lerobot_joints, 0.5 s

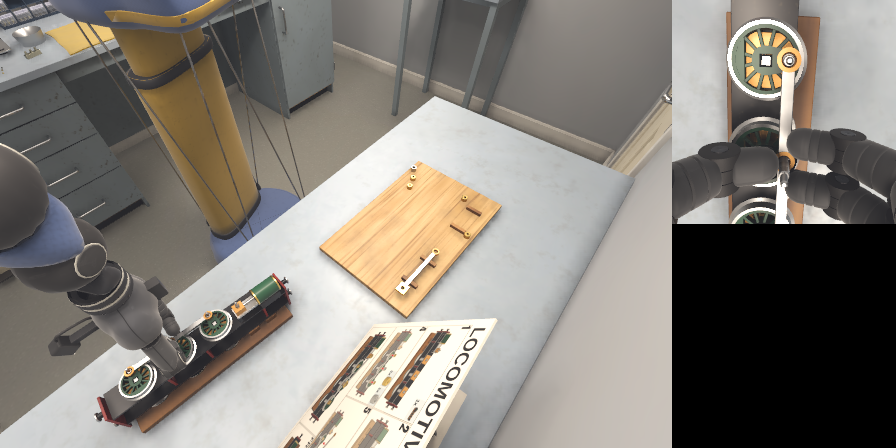R joints 98 92 -119 103 -70 -5 -53, 480 -754 95, -1 -1 -100, -89 45 1, 4, tips 0 -15 159, 15 11 161, -15 12 161. Torso joints 918. Camera 818 -808 633, -27 55 -79, 92 39 -3
{"j1.pos": 98.1, "j2.pos": 91.9, "j3.pos": -118.9, "j4.pos": 102.7, "j5.pos": -70.5, "j6.pos": -5.4, "j7.pos": -53.3, "grip.pos": 3, "thumb_x.pos": 0.0, "thumb_y.pos": -15.2, "thumb_z.pos": 159.4, "index_x.pos": 15.2, "index_y.pos": 11.0, "index_z.pos": 161.3, "middle_x.pos": -15.2, "middle_y.pos": 11.6, "middle_z.pos": 160.7, "t1.pos": 918.3}

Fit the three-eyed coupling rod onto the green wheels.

{"j1.pos": 98.1, "j2.pos": 91.9, "j3.pos": -118.9, "j4.pos": 102.7, "j5.pos": -70.4, "j6.pos": -5.4, "j7.pos": -53.4, "grip.pos": 11, "thumb_x.pos": 0.0, "thumb_y.pos": -20.0, "thumb_z.pos": 158.4, "index_x.pos": 15.2, "index_y.pos": 19.2, "index_z.pos": 160.3, "middle_x.pos": -15.2, "middle_y.pos": 18.8, "middle_z.pos": 159.7, "t1.pos": 918.3}
